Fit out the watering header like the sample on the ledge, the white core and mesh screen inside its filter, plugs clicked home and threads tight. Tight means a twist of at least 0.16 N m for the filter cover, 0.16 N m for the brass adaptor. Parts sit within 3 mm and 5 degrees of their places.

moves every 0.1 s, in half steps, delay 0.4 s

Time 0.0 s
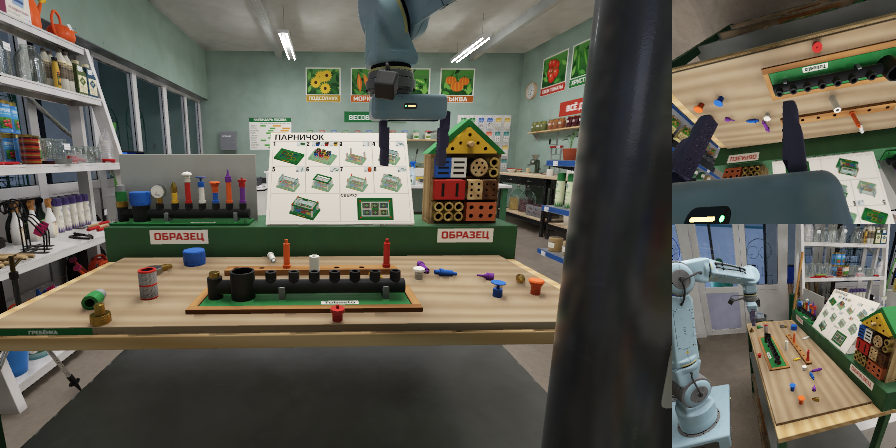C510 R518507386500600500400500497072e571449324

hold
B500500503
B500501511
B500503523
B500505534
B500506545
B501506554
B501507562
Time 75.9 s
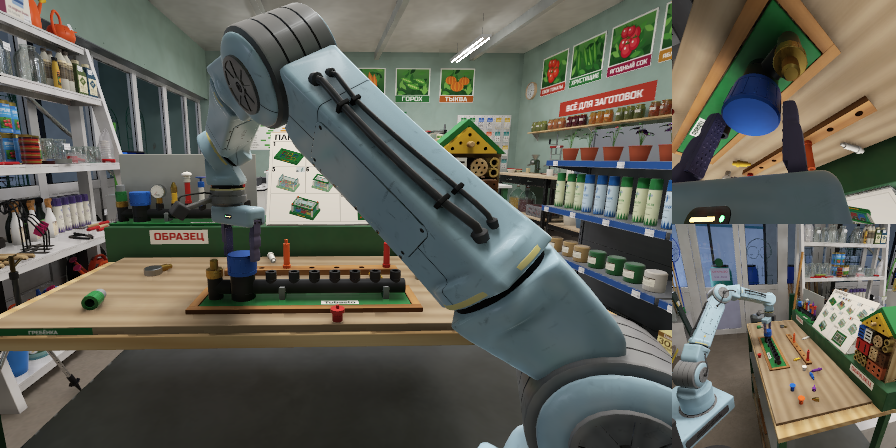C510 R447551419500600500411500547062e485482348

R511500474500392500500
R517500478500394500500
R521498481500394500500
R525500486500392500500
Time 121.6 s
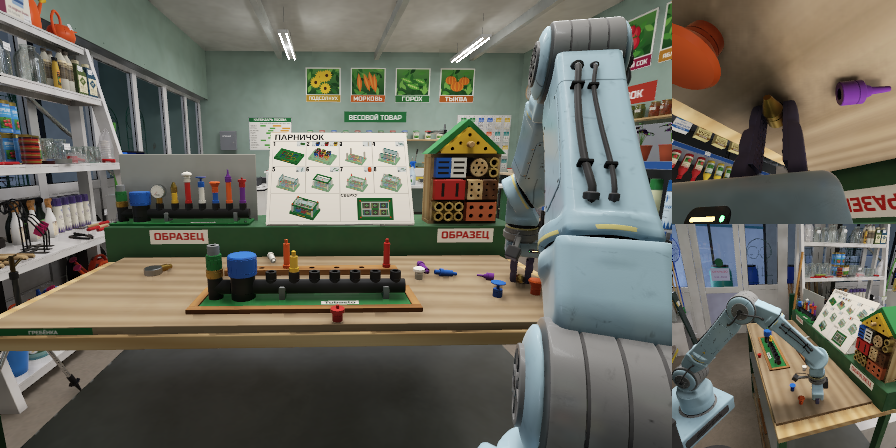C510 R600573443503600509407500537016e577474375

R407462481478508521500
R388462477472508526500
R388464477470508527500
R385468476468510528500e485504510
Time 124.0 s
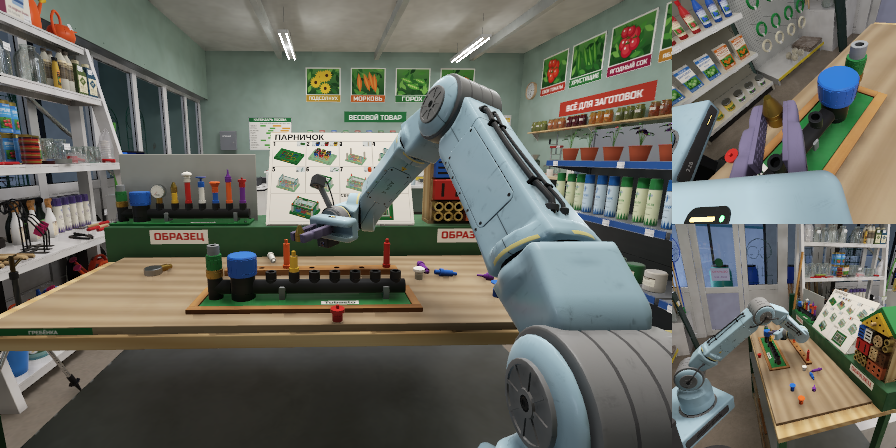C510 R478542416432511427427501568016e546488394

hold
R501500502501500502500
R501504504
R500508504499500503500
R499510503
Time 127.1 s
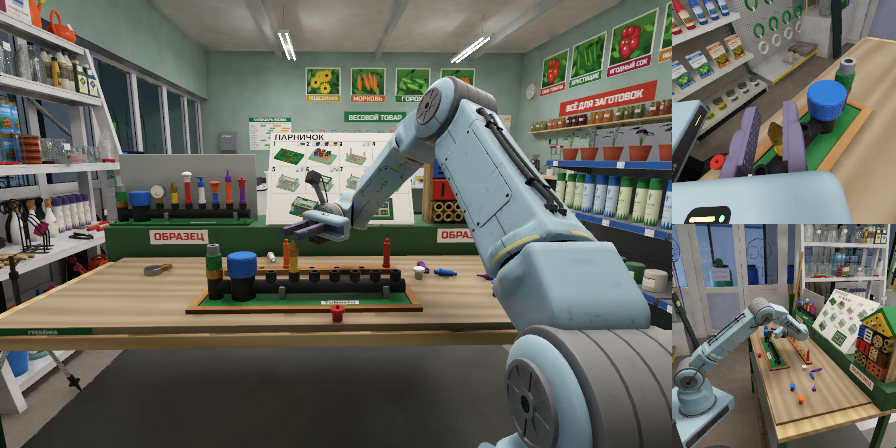C510 R475539417432511428427492568024e544489394

R470488512563488518500
R470492512563486518500
R468496512562482516500
R465502514562480515500
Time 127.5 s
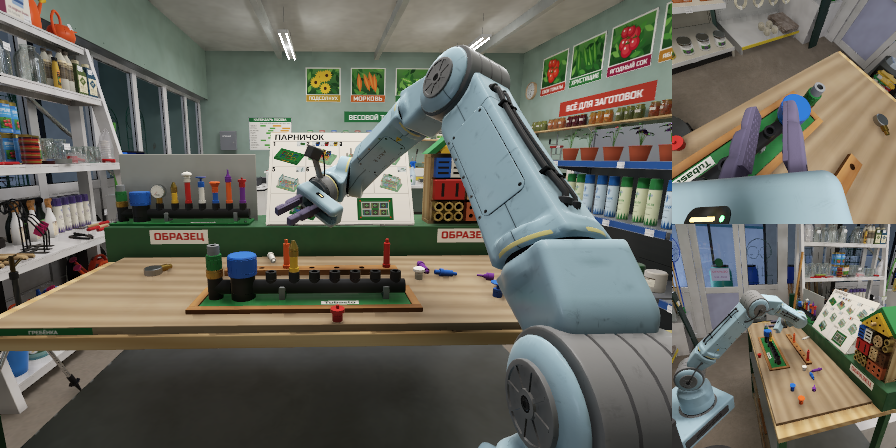C510 R471530418430532436430448550024e545481387

R465506514561480513500
R463506516563478512500
R463508515562474510500
R461512515559472509500
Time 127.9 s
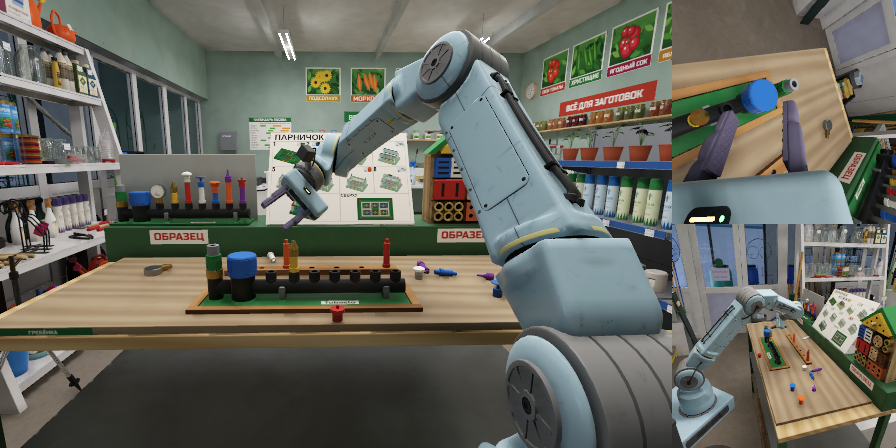C510 R464528421432550447436424510048e542477383

R459514516560472505500
R459516516559470503500
R459518516558468501500
R460520518558468499500
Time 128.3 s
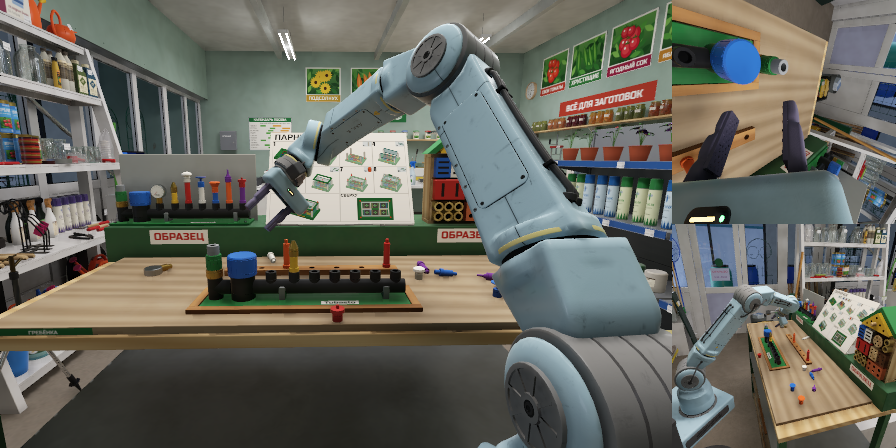C510 R457529424434564460445423468048e538476381

R457520517557466497500
R455520517556464495500
R456524519555464493500
R458524519554462490500
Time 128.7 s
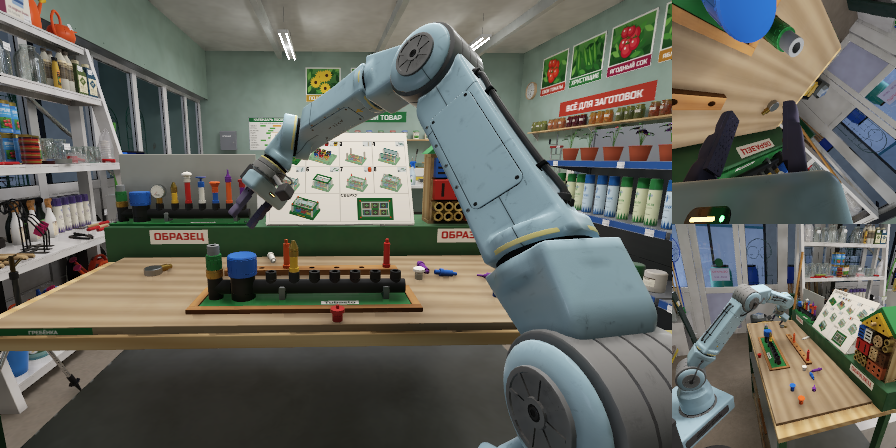C510 R447533428440577479463449422048e533476380

R458524519552462486500
R458526519552464486500
R455526517552462484500
R458526519550462480500
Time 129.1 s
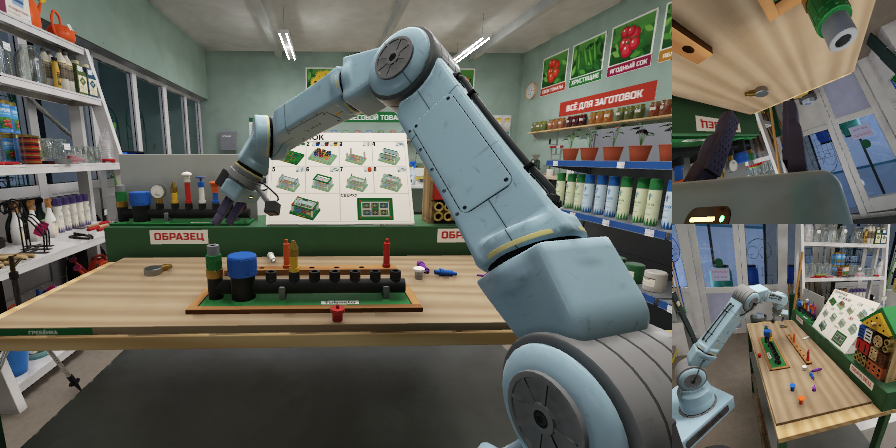C510 R437538431446584498487489401048e525477379

R456526519549462477500
R458526519548462475500
R458526519547462473500
R458526519547462471500
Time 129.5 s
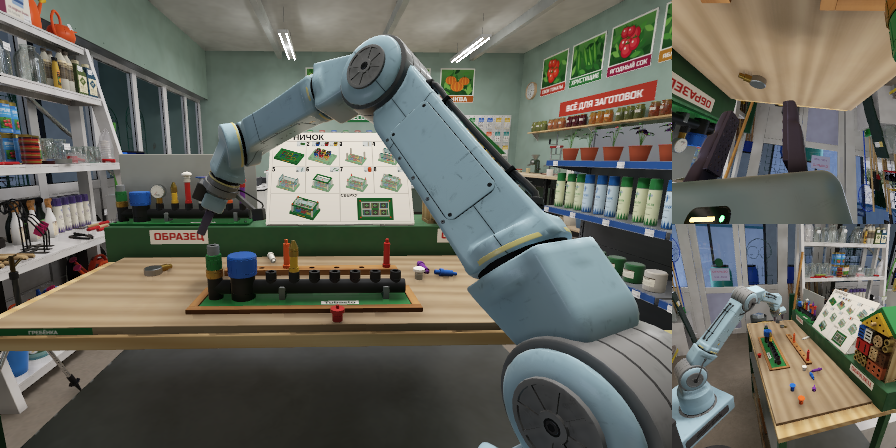C510 R428543435452587515514524404048e516480378

R460526518543464468500
R458526519544464465500
R460526518542466464500
R462526519540466461500
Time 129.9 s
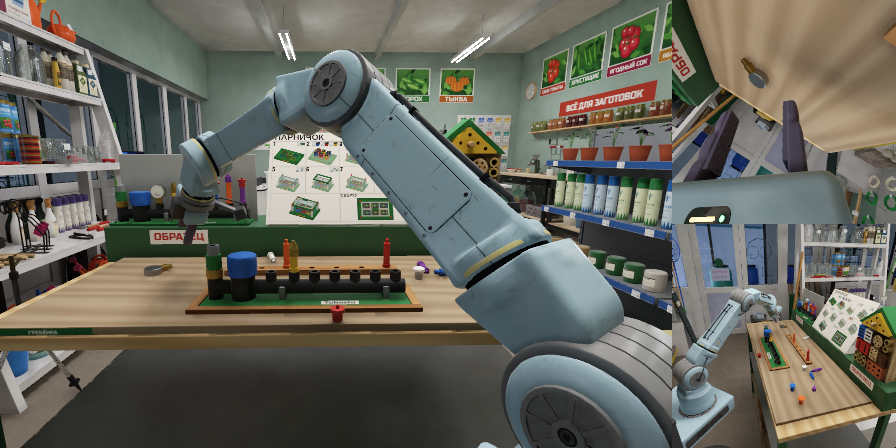C510 R418549439462585537551552431048e504485375

R462524519540466459500
R460524520539468457500
R465522520538470455500
R469522519536472456500
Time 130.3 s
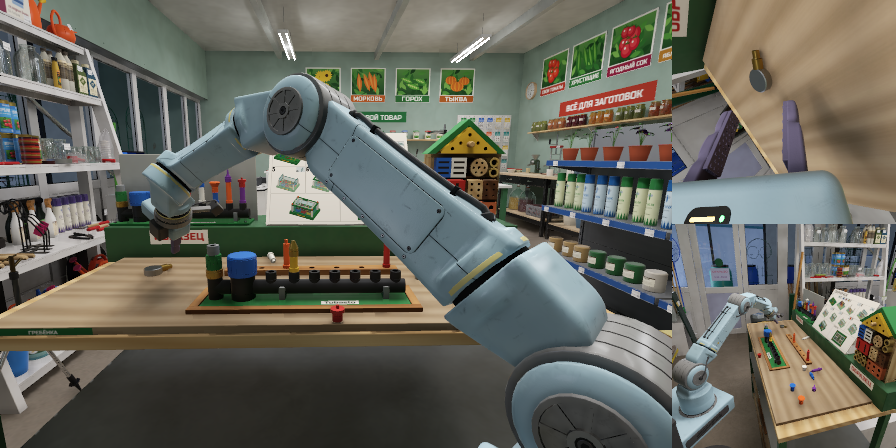C510 R408555443471579555579552468048e491493371

R474518517532474460500
R478516515526480462500
R486514514518488474500
R494512511509494486500
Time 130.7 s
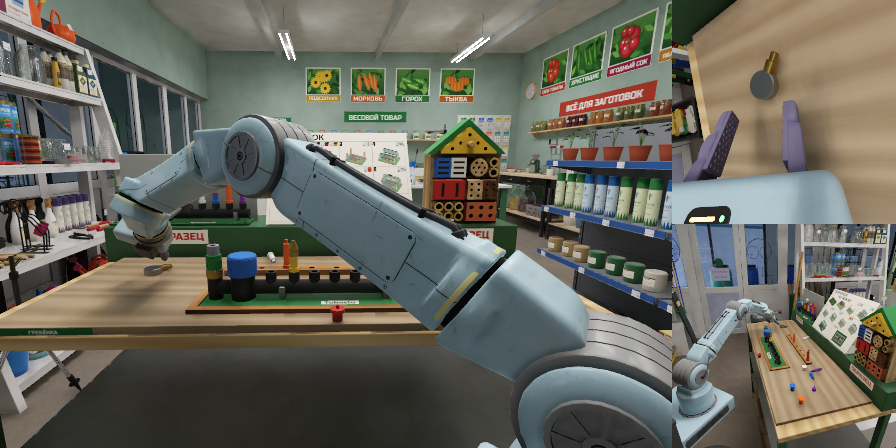C510 R400560447480568571597526502048e478505368

R501506508504496494500
hold
R500500500
hold
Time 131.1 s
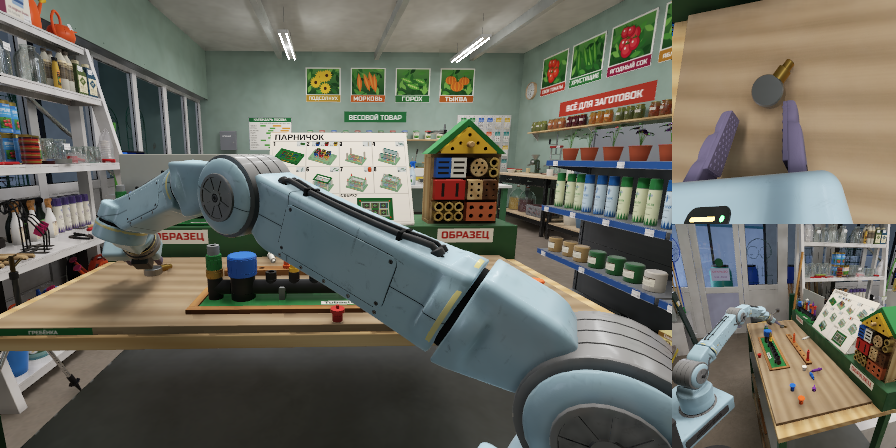C510 R396564450486559580598501517048e471516366

R499502503
R499508509499502498500
R498518518
R497526525499502498500
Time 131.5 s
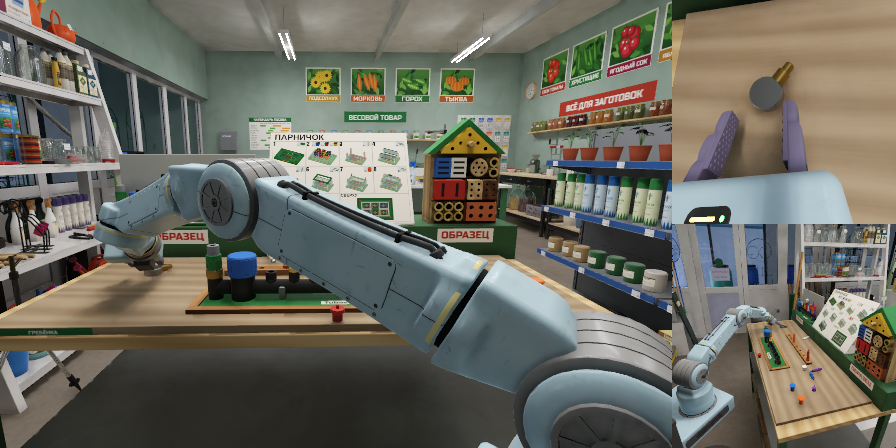C510 R396564451485558580598499519048e470517366

R498526527
R497522520
R499512513
R496506506
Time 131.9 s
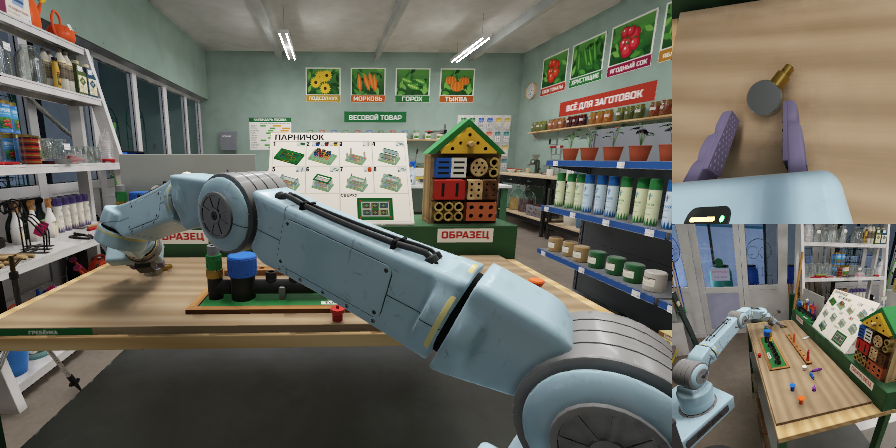C510 R396567454487558580598498518048e470521367

R494502500
hold
R497500499
hold
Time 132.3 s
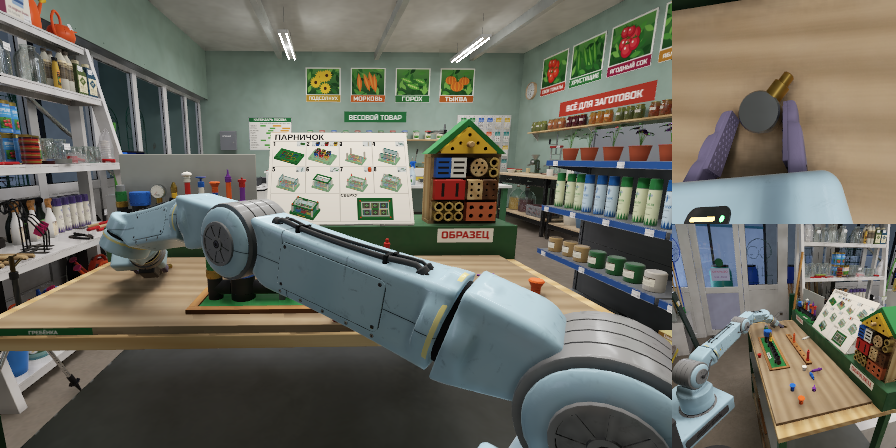C510 R395571458487558580598498517048e469531370

R500502500500500500480
R500500500
hold
hold
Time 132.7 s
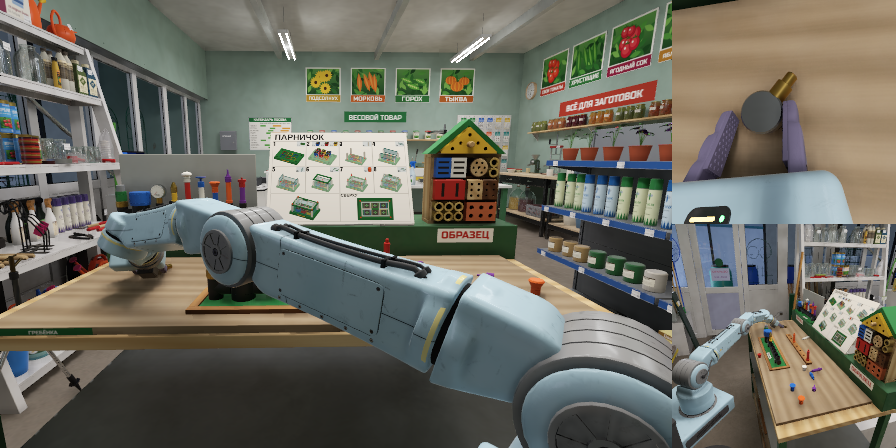C510 R395571458487558580598498517048e468534371

R500500500
hold
hold
hold
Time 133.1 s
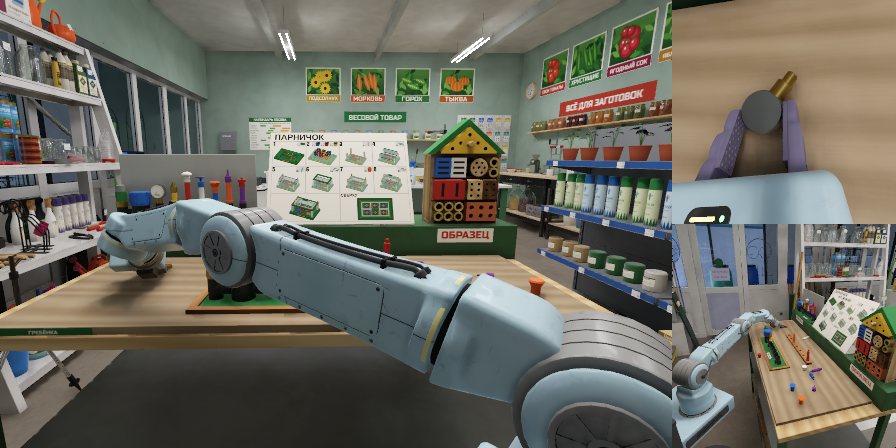C510 R395571458487558580598498517039e468534371

R502486493
R505474485
R511470468
R517482455
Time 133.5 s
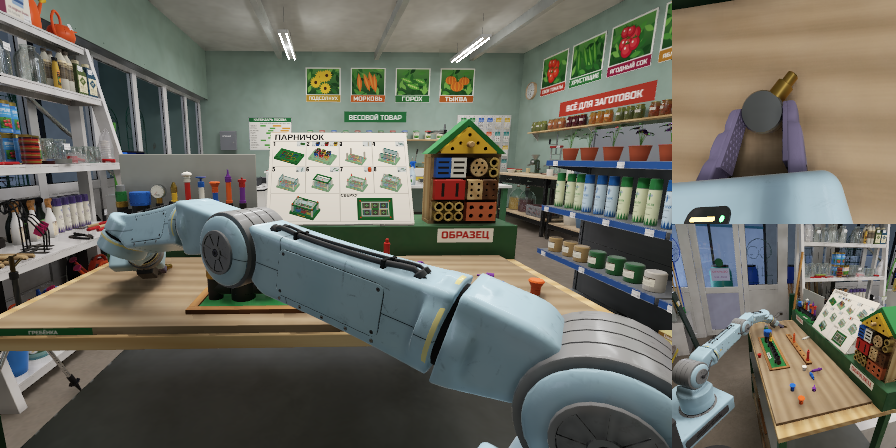C510 R395571458487558580598498517038e468534371

R522484446500498500500
R524490435e516412459
R529490426500498500500
R532494410
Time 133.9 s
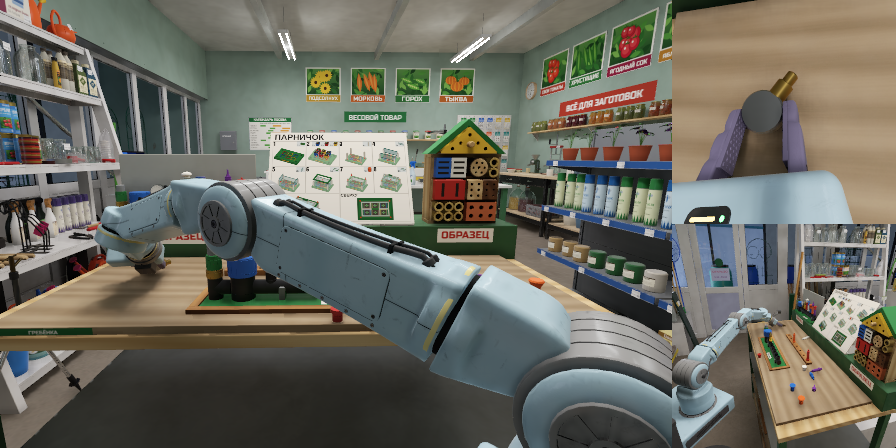C510 R396567453487558580598498517038e469524368

R536496400500498500500
R539500392498496501500
R541504390498494501500
R538512395500492500500
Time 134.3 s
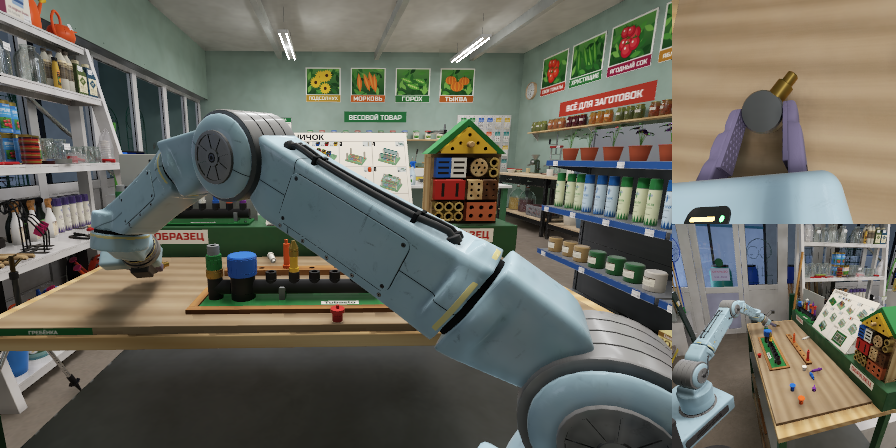C510 R401564440485558580598498519038e473504358

R531516409500492500500
R522522436498494501500
R512526465501494502500
R503522486
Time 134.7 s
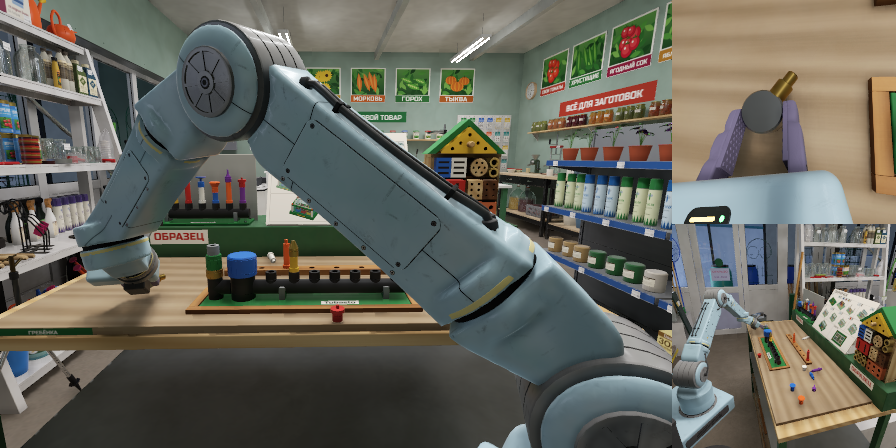C510 R411564414481558579597499524038e477487342

R500510496500498500500
hold
hold
hold
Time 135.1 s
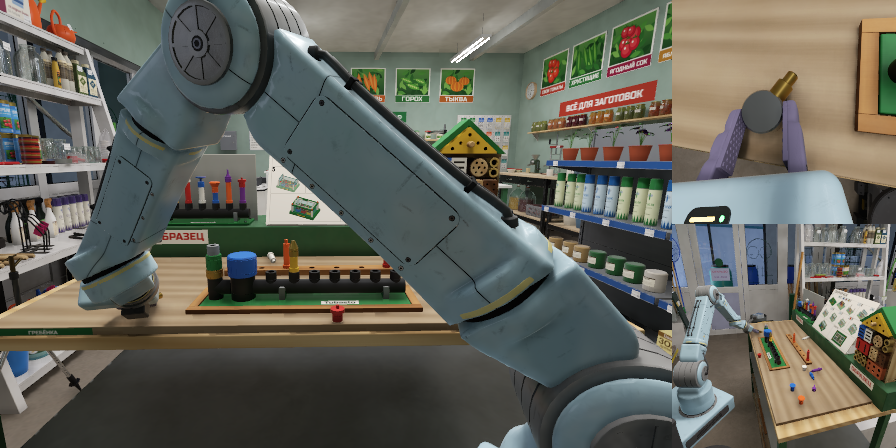C510 R415569402477558578596500529038e479482333

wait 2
R498504501
R498506501
R500508500
R500506500
R500506500
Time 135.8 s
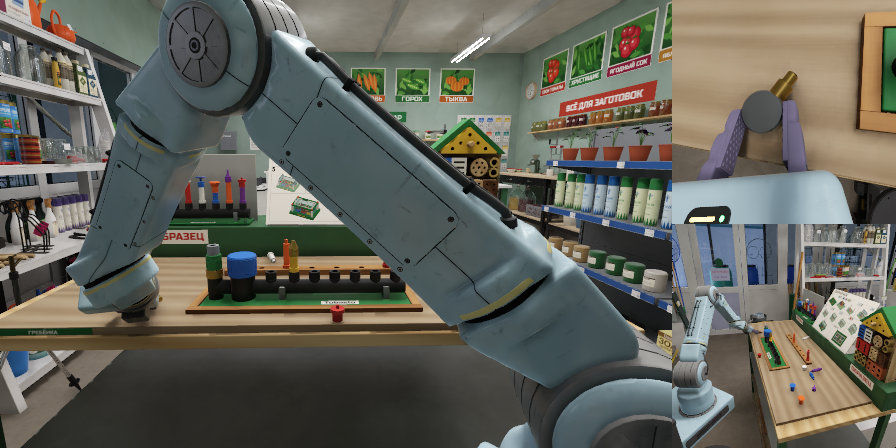C510 R415570402476558578596500529038e478482333

R500508500
R500500500
hold
hold
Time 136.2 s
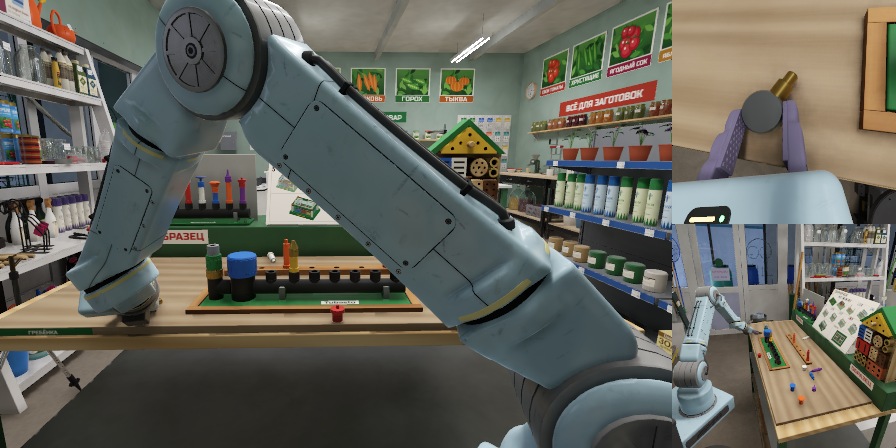C510 R415571402476558578596500529038e477483333

hold
hold
hold
R500500500500500500510
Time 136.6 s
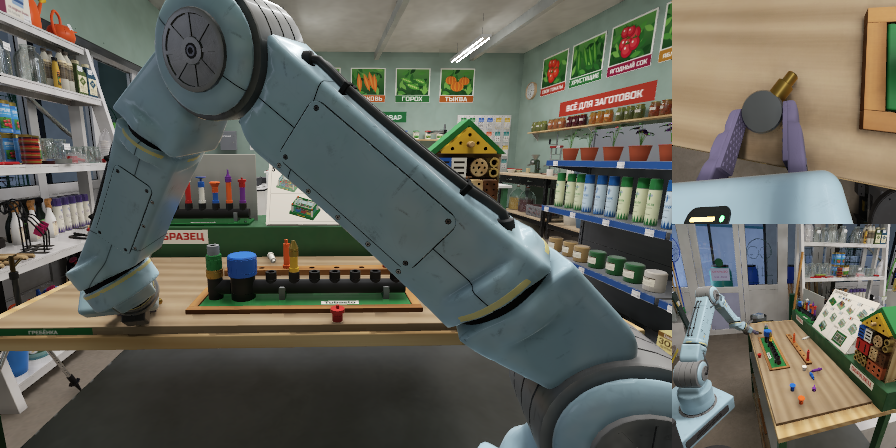C510 R415571402476558578596500529038e477483333

R502500499500500500507
R504500500
R506498500
R508482486
R507466469499502503500
R508466467491514516500
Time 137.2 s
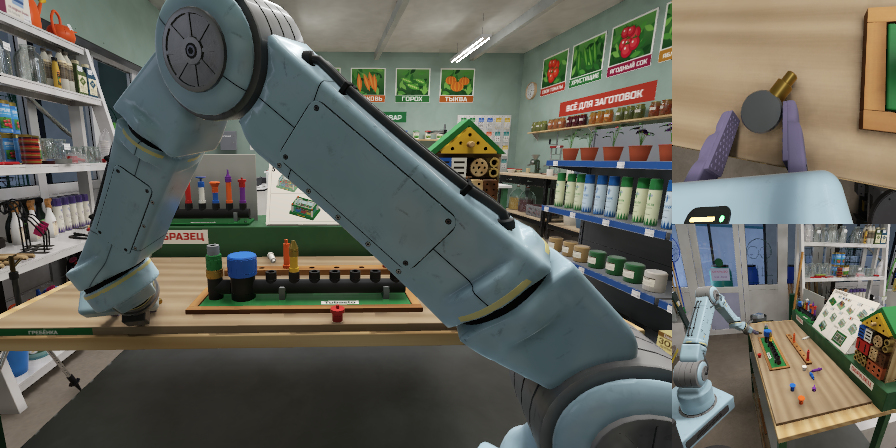C510 R415571402476558578596500529047e477483333

R506476476485526532500
R501484487481534540500
R497490493481538544503
R495494498480540547500
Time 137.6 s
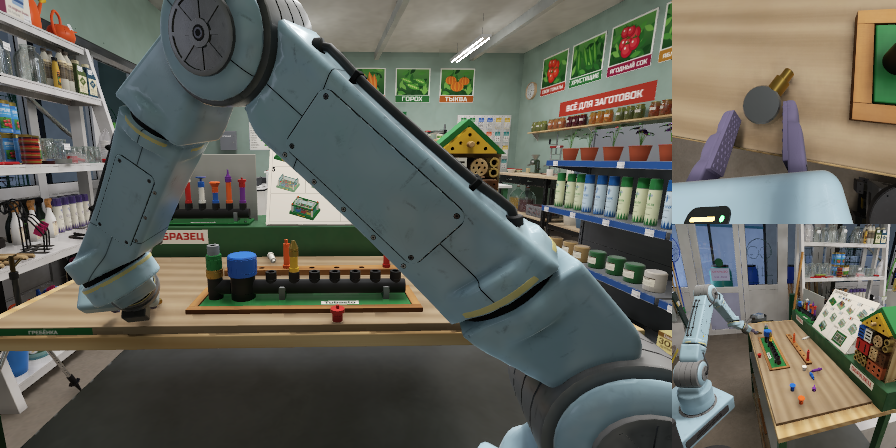C510 R417567399476558578596501529045e480480331

R493496498480540547500
R491496499479542545500
R491498499480542542500
R491496499481544544500
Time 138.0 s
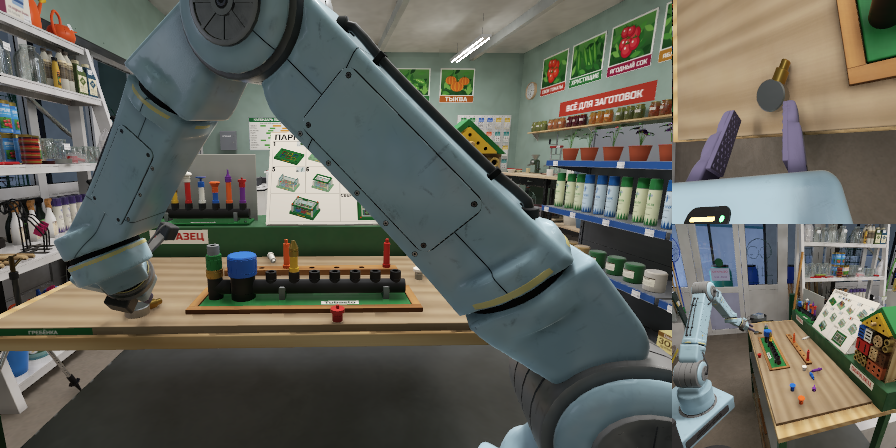C510 R417563395477562575595530504045e484476331

R491496499481544544500
R492498501480544542500
R492498501480544542500
R489498500482546541500
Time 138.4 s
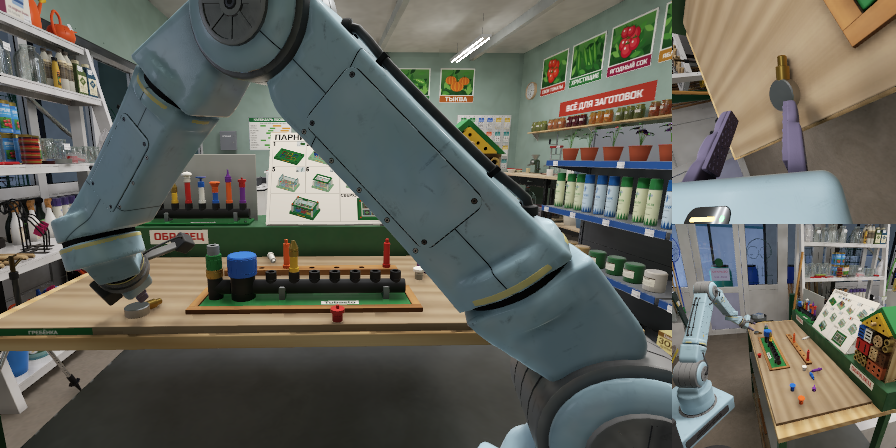C510 R415562395479566572575558468048e485476333

R489498498482546541500
R489500500481548540500
R489500500481548540500
R487500501481548540500
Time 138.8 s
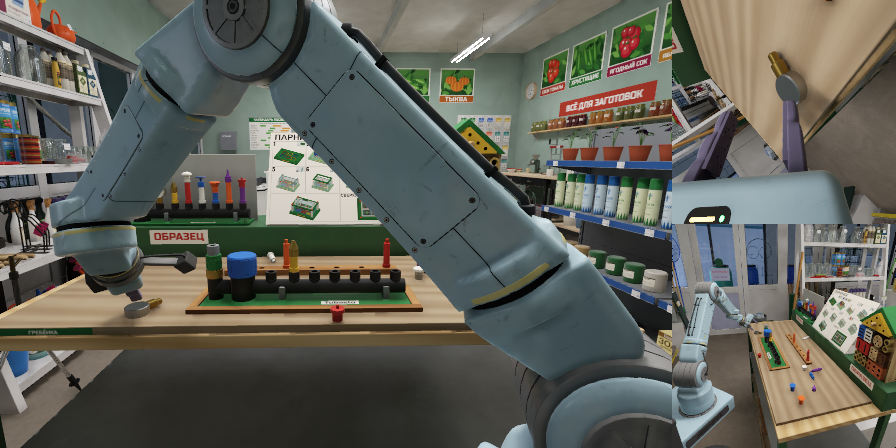C510 R414562395480571568537569438048e485477335

R490500502483548539500
R490502502482548537500
R489502500482550535500
R490502502483550534500
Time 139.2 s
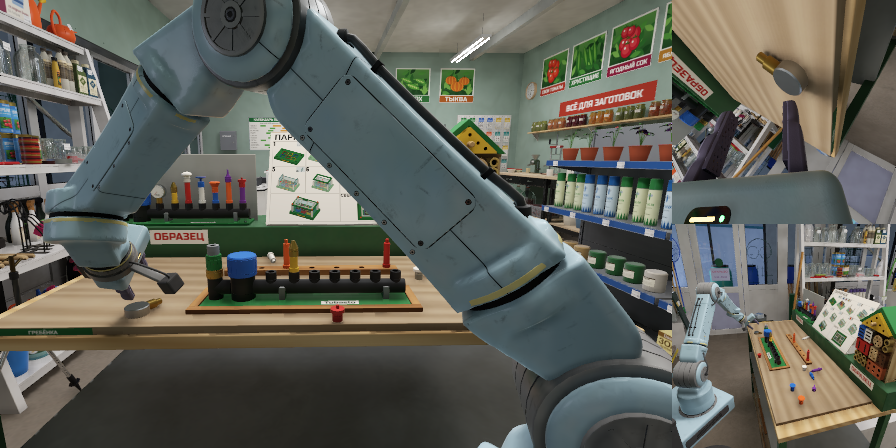C510 R411561395482575564491563423048e484478336

R490504502484550536500
R492506501483552534500
R492506501483552533500
R492506501486546529500
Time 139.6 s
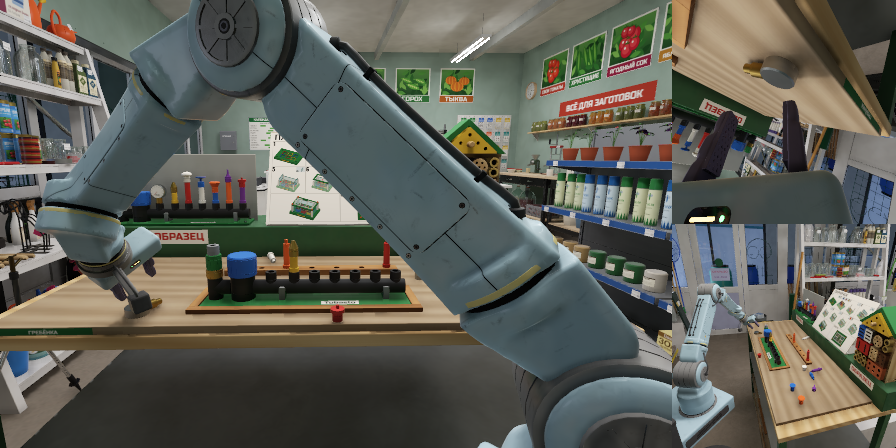C510 R409562395483579560446543428048e482479337

R493508503488538524500
R495512504491526516500
R498512505495514509500
R500506504
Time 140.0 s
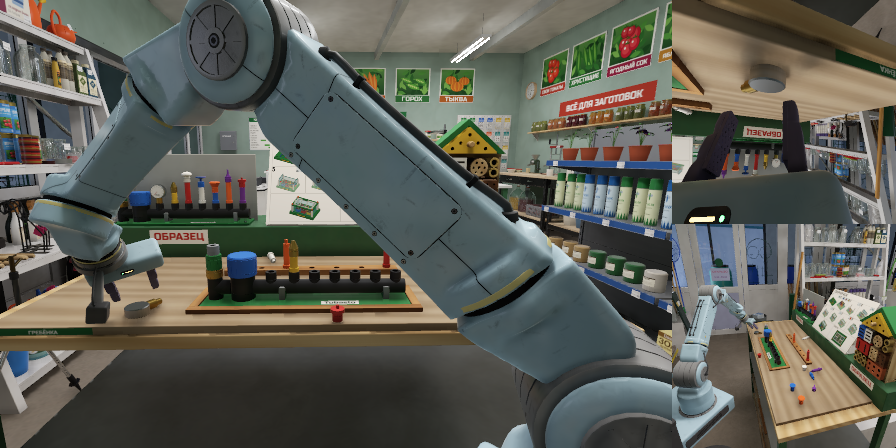C510 R407563395485582555414516452048e480482337

hold
hold
hold
R499508503503500501500
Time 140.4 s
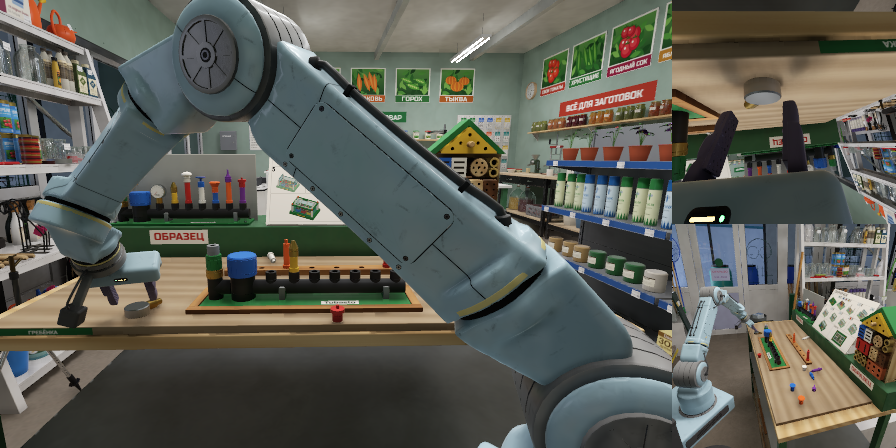C510 R406565396485584553404501471048e478484337

R497518508504500500500e491510506
R495524510
R497526514
R497520510
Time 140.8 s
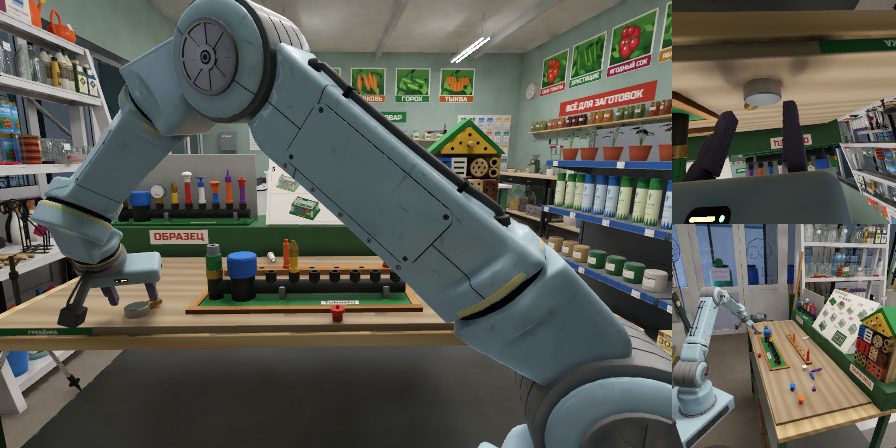C510 R406565396485584552404501472048e478484338

R500512506
R503506503
R505504502
R504500500
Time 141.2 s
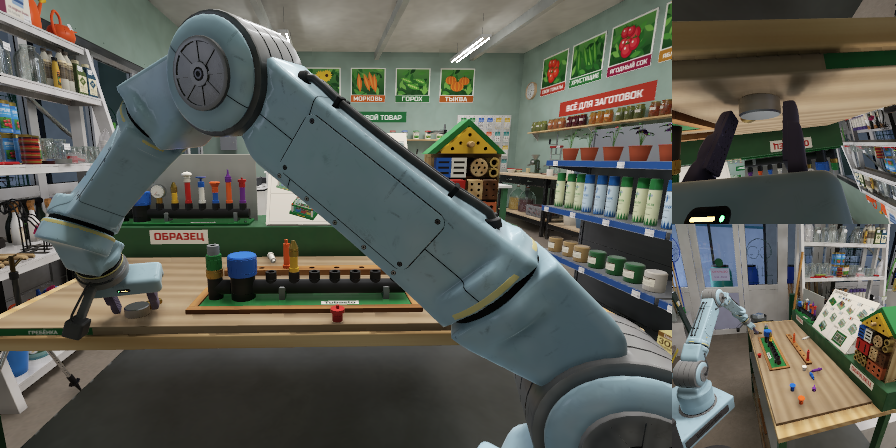C510 R405570399485583554404501472048e476487339

hold
hold
R498500501500500500480
hold
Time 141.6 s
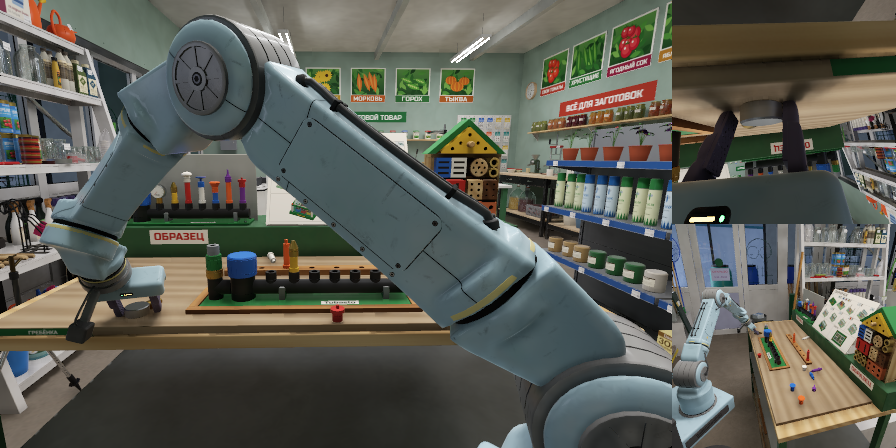C510 R405572399485583554404501472048e476487340

hold
hold
hold
hold
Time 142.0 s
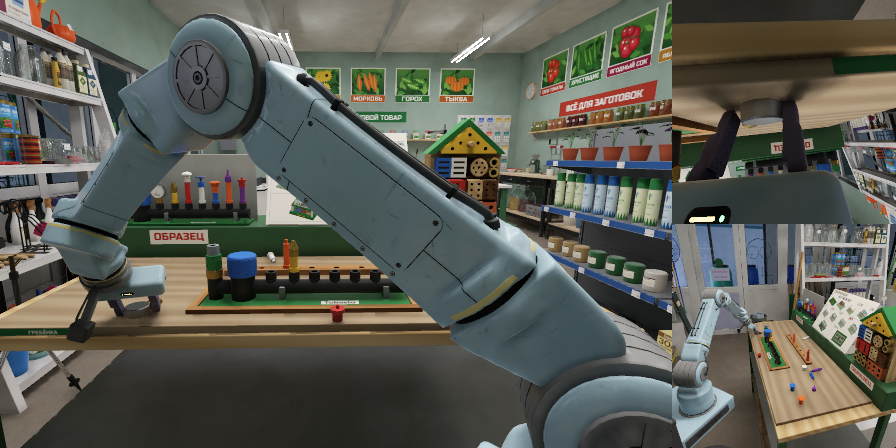C510 R405572400485583554404501472041e476487340

hold
hold
R502478499494498500500
R504452500486496501500
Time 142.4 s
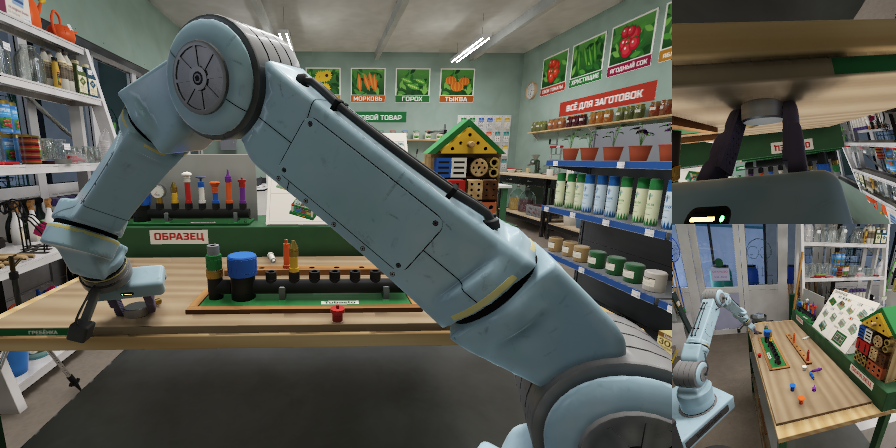C510 R405572400485583554404501472038e476487340

R516428502474496504500
R527416504461492505500
R542410507454490507500
R551414510452488508500
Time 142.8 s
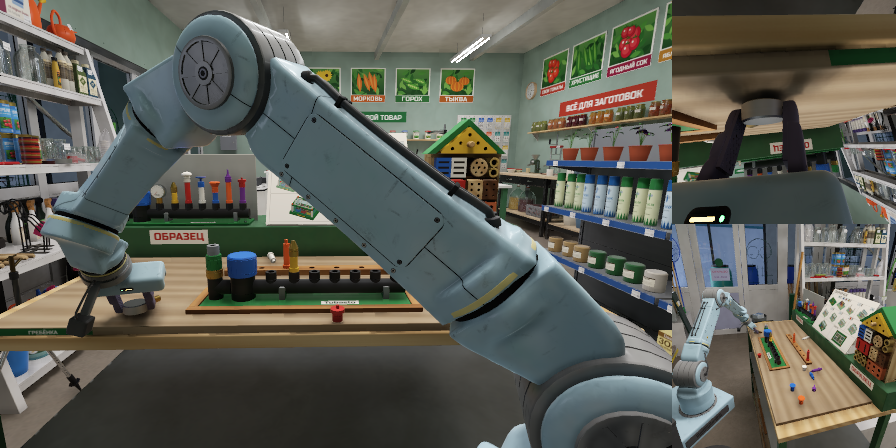C510 R406568399485585551404500471038e477486341

R558416512452488510500
R562422515452488510500
R566426515451488511500
R571432517451488511500
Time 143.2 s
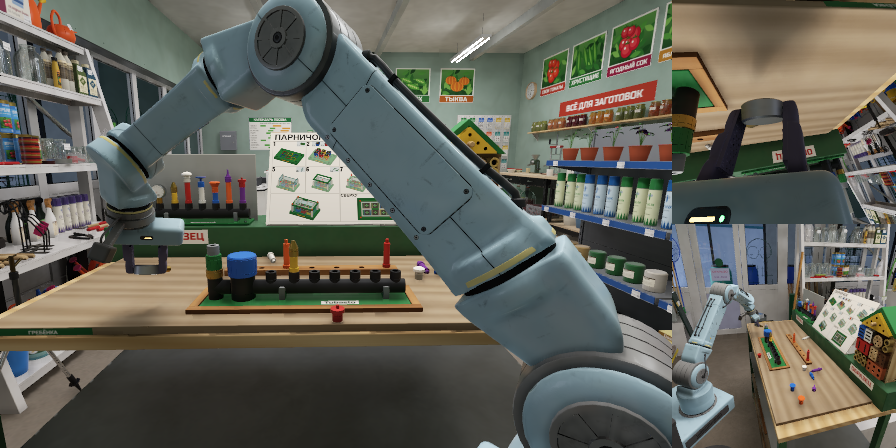C510 R411553401480594528406490468038e491478352

R576436520451488511500
R579442521449488513500
R580454523448488514500
R582464522446488515500
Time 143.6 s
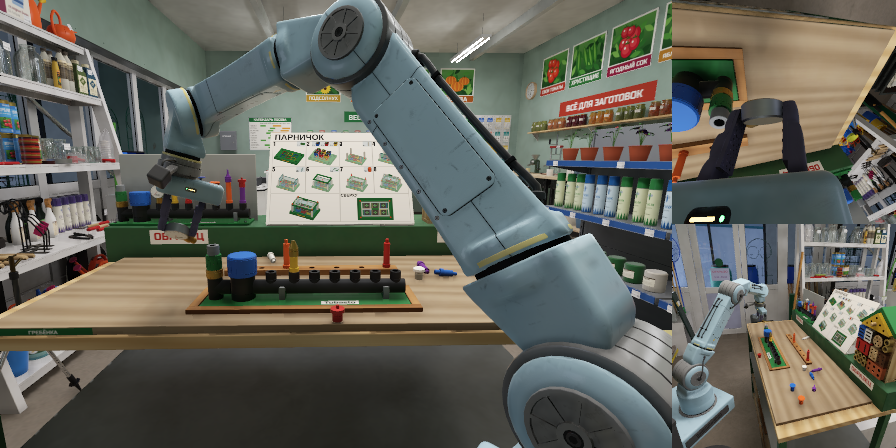C510 R426533404472595487411469467038e507474364

R584482523446488517500
R582504522446488517500e557550570
R573538521448490516500
R559566518456492513500
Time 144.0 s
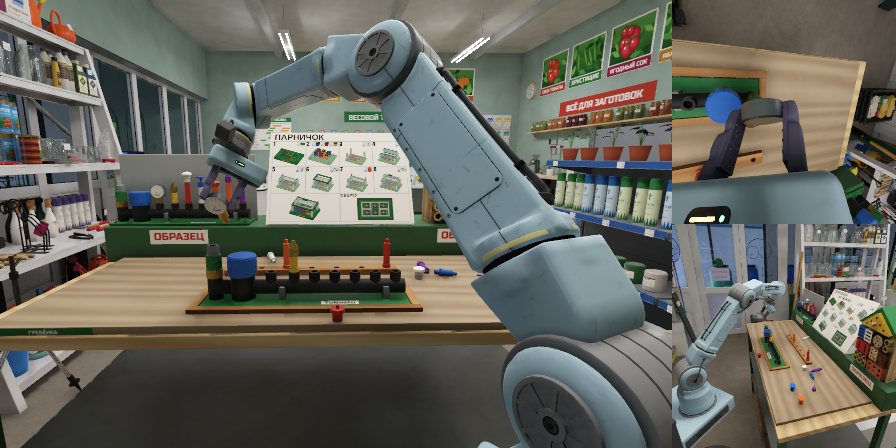C510 R444522409466580450417450475038e518477375

R536578510469494510500
R519578505481496505500
R507560502490498502500
R503540501
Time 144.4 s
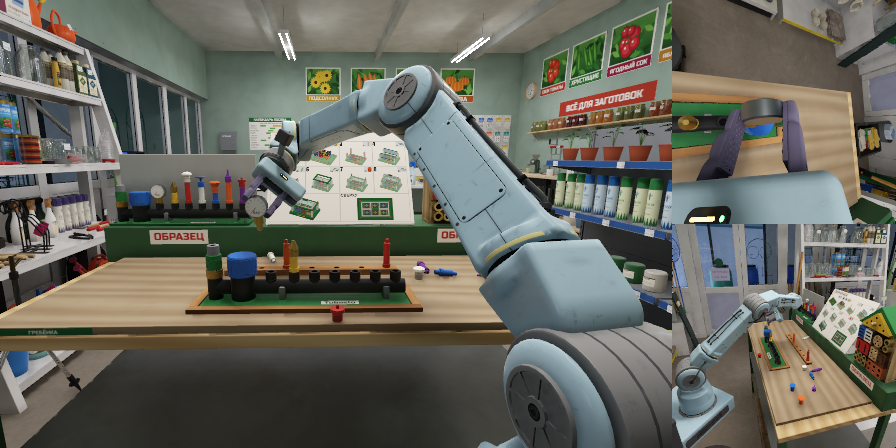C510 R460525414463551422426434491038e530486390

R503520501500500500500
R500506500
hold
hold
